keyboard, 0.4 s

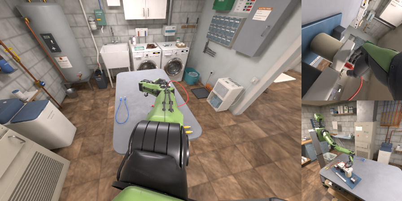R 141 509 708, 98 19 -10, 10 3 99, 28, tips 14 25 124, 23 68 125, 7 68 125, -10 40 64. Base. Head -77 44. Camera 663, 0 69 72, 100 0 0

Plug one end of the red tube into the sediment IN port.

> r11 s1 i4 q2 l2 x1 thumb 1 0 0 ring 0 0 2
